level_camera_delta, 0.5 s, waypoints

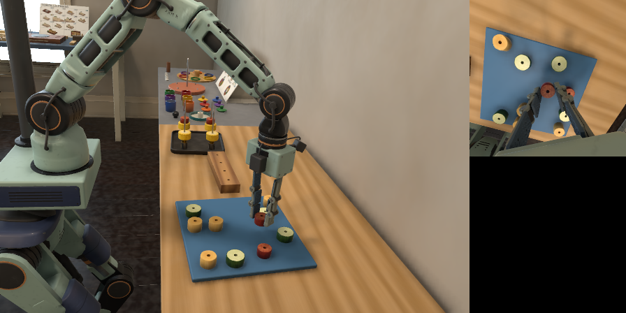R 112 495 763, 1 100 0, 71 -1 -71, 33. Base. Camera 578, 4 42 91, 100 -9 0

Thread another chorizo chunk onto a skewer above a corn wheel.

R449457606500514501490 B500500500
